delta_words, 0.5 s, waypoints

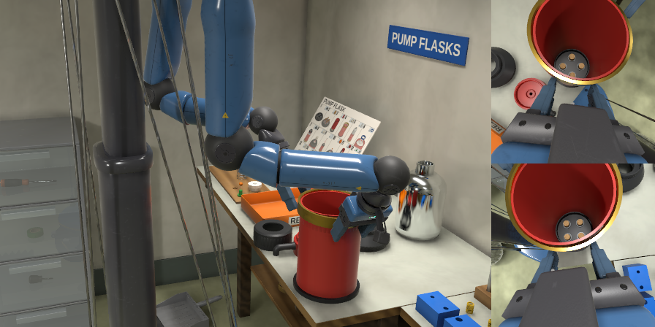R 245 551 1123, -19 82 54, 94 0 33, 60. L 146 539 1266, 43 82 -38, -66 0 -75, 59. Base. Camera 735, 1 33 94, 100 -2 0

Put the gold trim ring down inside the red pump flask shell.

R up 12 away 1 tipaway 0 L right 0 tipaway 0 close 1 B500500500
